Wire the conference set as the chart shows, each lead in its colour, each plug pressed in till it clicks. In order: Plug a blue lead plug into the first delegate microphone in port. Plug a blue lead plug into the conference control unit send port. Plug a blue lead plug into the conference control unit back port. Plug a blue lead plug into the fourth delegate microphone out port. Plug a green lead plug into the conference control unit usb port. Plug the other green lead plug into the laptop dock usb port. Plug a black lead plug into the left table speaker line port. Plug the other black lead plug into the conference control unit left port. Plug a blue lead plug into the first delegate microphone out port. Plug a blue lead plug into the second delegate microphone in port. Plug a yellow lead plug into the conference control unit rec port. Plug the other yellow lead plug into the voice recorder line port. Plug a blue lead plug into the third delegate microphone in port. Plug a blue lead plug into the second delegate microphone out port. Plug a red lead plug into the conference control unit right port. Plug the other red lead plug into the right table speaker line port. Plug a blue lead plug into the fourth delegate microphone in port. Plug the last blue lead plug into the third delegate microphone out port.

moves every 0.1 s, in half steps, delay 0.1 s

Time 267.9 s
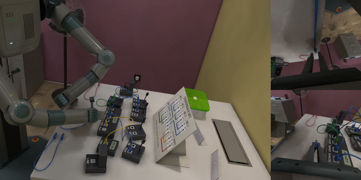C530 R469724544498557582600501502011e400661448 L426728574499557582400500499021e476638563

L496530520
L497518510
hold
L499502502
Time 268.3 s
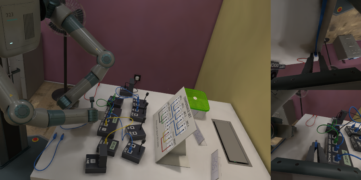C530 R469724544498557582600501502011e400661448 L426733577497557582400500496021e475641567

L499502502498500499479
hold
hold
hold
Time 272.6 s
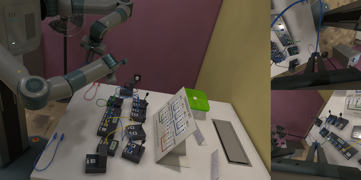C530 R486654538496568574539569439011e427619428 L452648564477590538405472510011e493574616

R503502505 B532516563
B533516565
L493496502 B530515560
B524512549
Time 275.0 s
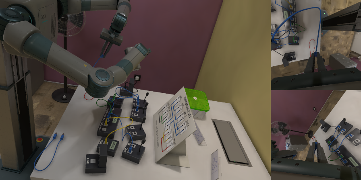C530 R506652575477570568537571440011e479617456 L470646591468593517405469493011e485574662

R532484448473558553500 L574474460432518489500
R531494443471562554500 L578478458433516487500
R532506438471564551500 L579488456436516484500
R531516433471566551500 L582494456439514484500e457536540
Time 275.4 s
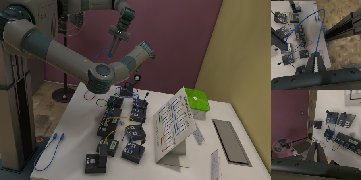C530 R512650566478573564489564424011e480610452 L483641584473594481404476515011e474578676

R532528428472566550500 L585504456444514480500e468534530
R532542423472566550500 L587514457451510481500
R534562417472568550500 L585530459461508484500
R535576413474568548500 L587540460473504489500
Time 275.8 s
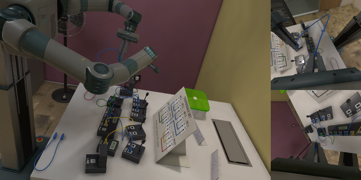C530 R518656553480577560442540429011e479606446 L498643577480586453404493529011e468584682

R533596408475564544500 L583556462485502493500
R529612410477558538500 L576568464
R525624415482548529500 L565580468
R522630422487536523500 L554586472e539542449
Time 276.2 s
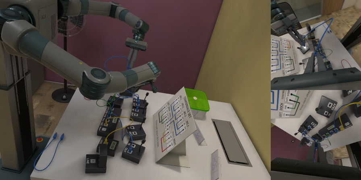C530 R524674538481581556412511454011e476609441 L513653571482582445405500531011e473592677

R517634434491524514500 L542594477e532542454
R514636445494514508500 L532600482e527542457
R510632456 L520602488
R505622468 L513594490
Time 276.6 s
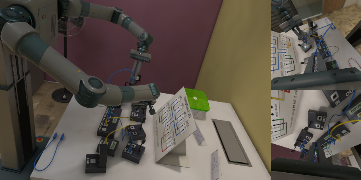C530 R528698526481582555406500467011e473620442 L521670567482582445405500531011e478599669

R502598478498502499500 L505574494501500498500
R499574489 L500550497
R499542494 L497524497
hold
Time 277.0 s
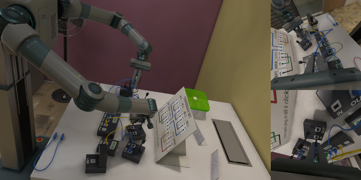C530 R529715523481582554405500468011e471629448 L523682566482582445405500531011e479606665

hold
hold
hold
hold
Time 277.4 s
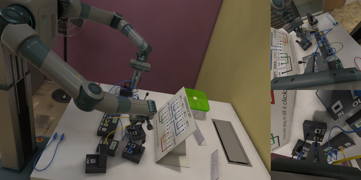C530 R529717523482582554405500468011e470630449 L523683566482582445405500531011e479607665

hold
hold
hold
hold
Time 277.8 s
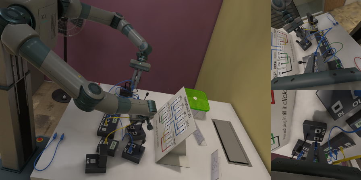C530 R529717523482582554405500468011e470630449 L523683566482582445405500531011e479607665

hold
hold
R498504496503500500500
R499508494
R498510496
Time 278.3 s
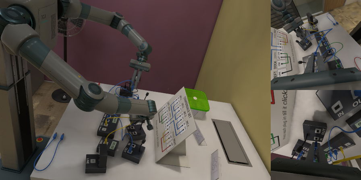C530 R529717523482582554405500468011e470630449 L523683566482582445405500531011e479607665

R500510497
R498510499
R498510499
R497508500
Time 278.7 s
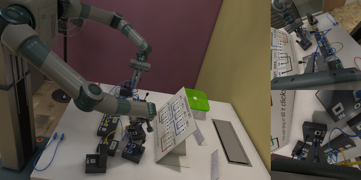C530 R529719522481581555405500468011e470632451 L523683566482582446405500531011e479607665

R497508500
L498498499
R497504497
hold
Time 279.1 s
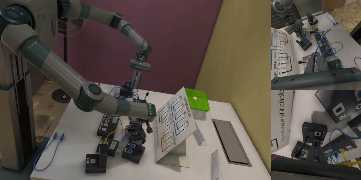C530 R529721522481581555405500468011e470632452 L523683566482582445405500531011e479607665

hold
hold
R496504499
R497508500
R497512500
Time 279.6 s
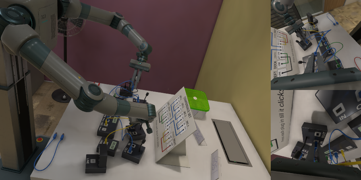C530 R529721522482581555405500468011e470633452 L523683566482582445405500531011e479607665

R497516500
R496520499
R496520499
R497516497
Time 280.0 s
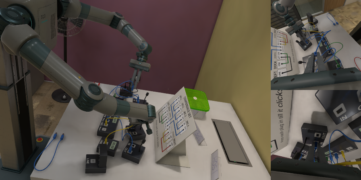C530 R529723522481581555405500468011e470633454 L523683566482582445405500531011e479607665

hold
hold
hold
R496508499
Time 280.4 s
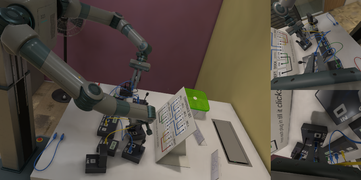C530 R529723522481581556405500468011e470634454 L523683566483582445405500531011e479607665

R496502499497502500514
R496500499497502500513
R497494500498500499500
hold
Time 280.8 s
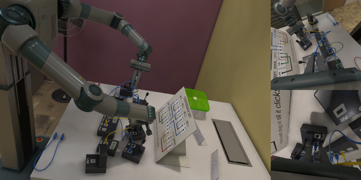C530 R529724522481581555405499468024e470634454 L523683566482582446405500531011e479607665

R497492497
R499486494
R503476487
R508448468
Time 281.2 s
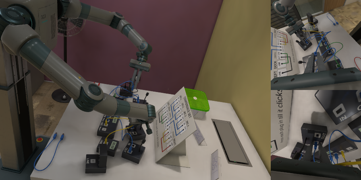C530 R529722522481582555405500468024e470633453 L523683566483582445405500531011e479607665

R514420452
R518392437
R520380431
R520374428
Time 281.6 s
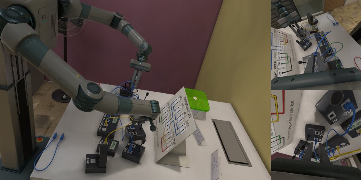C530 R532708513482582555405500468024e470627444 L523683566482582445405500531011e479607665

R521372427
R520372428
R521372430
R519380435
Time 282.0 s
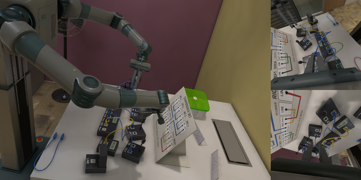C530 R536685501482582555405500468024e470614433 L523683566482582445405500531011e479607665

R517392441
R511422455
R504450473
hold
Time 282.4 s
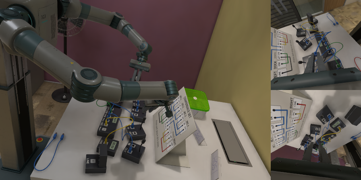C530 R540668491482582555405500468024e471604428 L523683566482582446405500531011e479607665

R498490496
hold
hold
hold
hold
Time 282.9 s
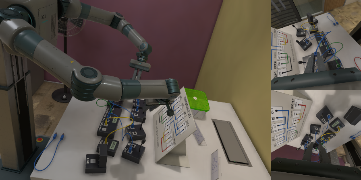C530 R540666490481581555405500468024e471602427 L523683566482582446405500531011e479607665

hold
R497500500
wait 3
L493504502
L490514502500498500500
L498540496500488500500
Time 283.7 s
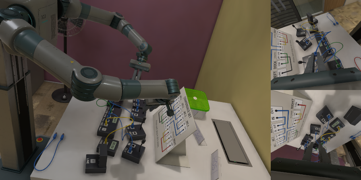C530 R540667490481581555405500468024e471602428 L523683566482582446405500531011e479607665

L514566483500478500500
L536590465500472500500e513548459
R498500499 L556598453498470499500e522556438
L559600453e525558425
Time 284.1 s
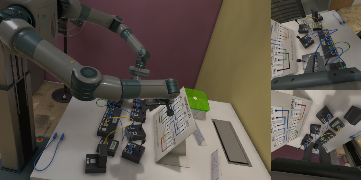C530 R540667490482582555405500468024e471602428 L526696563489582444402499519011e479612663

L549598462501488498500
L530584476
L514566486
L507540495
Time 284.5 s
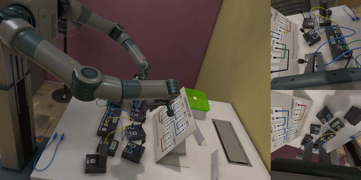C530 R540667490481581555405500468024e471602428 L534713557492582443401499512011e483622651

L501520498
hold
hold
hold
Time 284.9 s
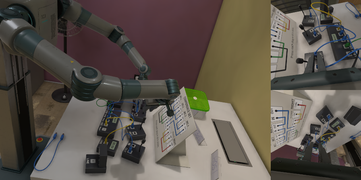C530 R540667490481582555405500468024e471602428 L535717556493582443401500511011e482626648

hold
hold
hold
hold
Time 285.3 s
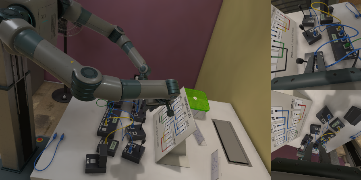C530 R540667490481581555405500468024e471602428 L535717556493582443401500511011e482626648

hold
hold
L499498502
hold
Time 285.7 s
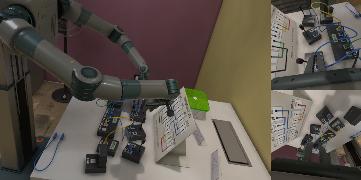C530 R540667490481581555405500468024e471602428 L535717556493582443401500511011e482626648

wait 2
L496504502
L493508502
L494512501
L497510500
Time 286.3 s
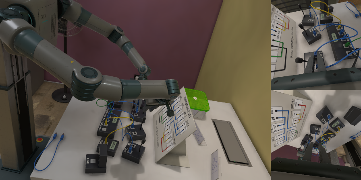C530 R540667490481581555405500468024e471602428 L535718557493582443401500511011e482626648

L498510499
L497510500
L497510500
L497510500
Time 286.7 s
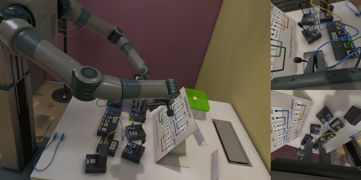C530 R540667490481581555405500468024e471602428 L535720557493582443401500511011e482628647

L497508500
hold
R497498500
hold
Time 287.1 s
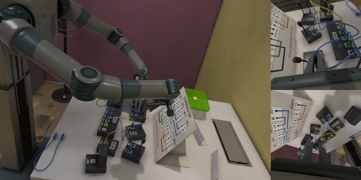C530 R540667490481581555405500468024e471602428 L535721557493582443401500511011e481629646

hold
L497504500
L497508500
L497514500
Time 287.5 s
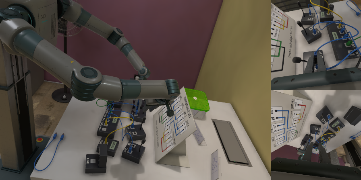C530 R540667490481581555405500468024e471602428 L535722557493582443401500511011e481629646

L497516500
L497520500
L497520500
hold
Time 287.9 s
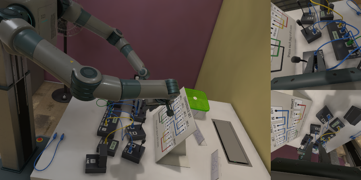C530 R540667490482582555405500468024e471602428 L535723557493581442401500511011e481630645

L496516502
hold
hold
L496508502
L496502502503500500514
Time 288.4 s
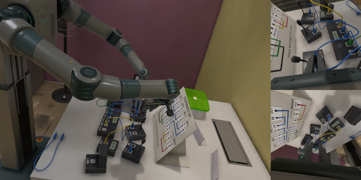C530 R540667490482582555405500468024e471602428 L535723557493581442401500511011e481630645

L497500500503500500513
hold
hold
L496492502
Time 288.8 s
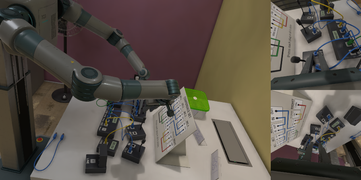C530 R540667490481581555405500468024e471602428 L535724557493582443401500511024e481630645

L498486506e506490502
L501474514e508480509
L503448531
L504420549
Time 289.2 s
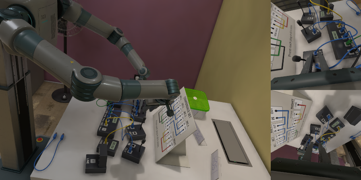C530 R540667490481581555405500468024e471602427 L535721558494582443401500511024e482628647

L505394563
L504380571
L506374572e488430562
L506374572
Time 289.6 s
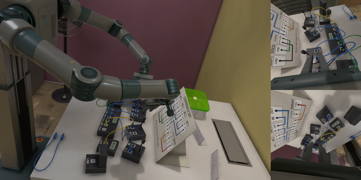C530 R540667490481581555405500468024e471602427 L536703569494582443401500511024e480619658

L506372572
L504374571
L504380565e482442542
L505392558e488446531
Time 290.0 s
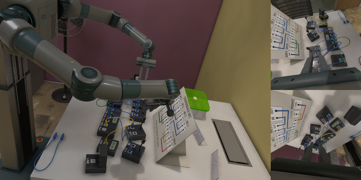C530 R540667490481581555405500468024e471602428 L538680582494582443401500511024e476606670

L502420542
L501450527
L498476512
hold
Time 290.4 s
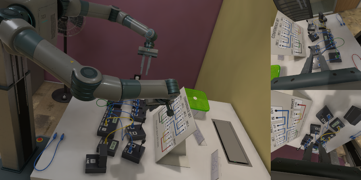C530 R540667490481582555405500468024e471602428 L538667590494582443401500511024e473598675

hold
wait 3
L498498496
hold
hold
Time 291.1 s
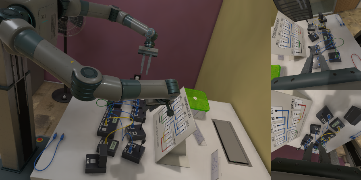C530 R540667490481582555405500468024e471602428 L538667590493582443401500511024e473598676

hold
R498492496500500500506 L496498499500500500506
R502484491 L497494503
R514468480501500498500 L499474517
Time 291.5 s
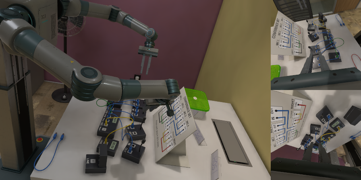C530 R540667490481582555405500468030e471602428 L538667590493582443401500511030e473598675

R527456473502496494500 L502454533
R536454481508482481500 L504446549
R537462496512470466500 L503456557
R530474511514464457500 L501474552501500498500
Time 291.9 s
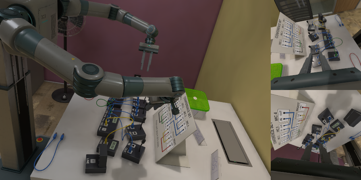C530 R544660486483581556406504465030e472599429 L539661594493582443401500511030e471595678

R521484515511466458500 L499490536
R511492512508474468500 L496498520503502497500
R505496507506484479500 L497502507
hold
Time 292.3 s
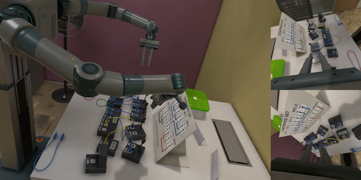C530 R549657489490580559420528448030e472599429 L539658602494582443401501511030e468594681

R499498502
hold
hold
hold
B499500501
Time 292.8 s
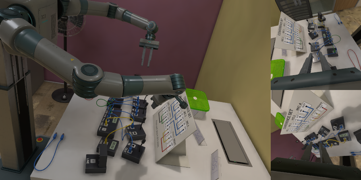C530 R550657489492580560422533446030e472600428 L539659603494583444401501512030e468594681

B495500508
B487501521
B478502535
B470502548
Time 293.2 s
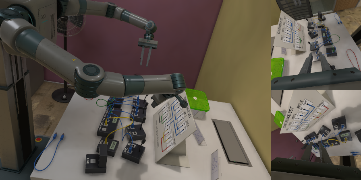C530 R550658494490580560424532444030e473600431 L536659607495583444400501509030e462594684

B463502560
B457502568
B455502573
B454502574
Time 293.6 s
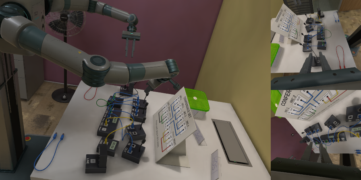C530 R540657528480580557434532432030e475600452 L507659637505583444400501492030e421594700

B456501572
B459501566
B465501557
B472502545
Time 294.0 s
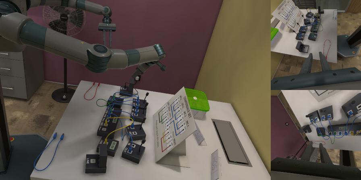C530 R520657566469580551450532419030e474600479 L466659666517582446404501472030e370594709

L503500497502500501500 B481502532
B490501517
hold
hold
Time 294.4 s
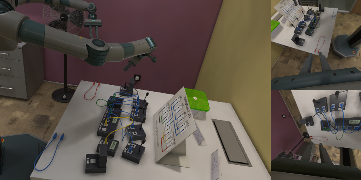C530 R508657582464580548459532415030e471600492 L444659676522583448408501462030e345594709

hold
hold
hold
hold
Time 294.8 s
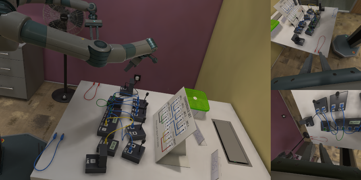C530 R510657582464580548459532415030e471600491 L445659676522583449407501462030e345594709

hold
hold
R498498499503498497500 L498500499503500500500
R497496503506492492500 L496502502506500499500
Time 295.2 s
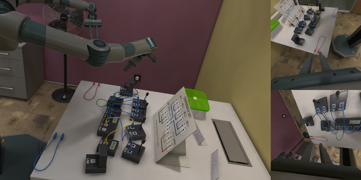C530 R509657582464580548459532415030e471600491 L445659676522583449407501462030e344594709

R494496513515482481500 L492510504514502499500
R493496525526470472500 L491520505525504497500
R491498534533460460500 L491536505541508497500
R489498542536454452500 L490548502554510497500
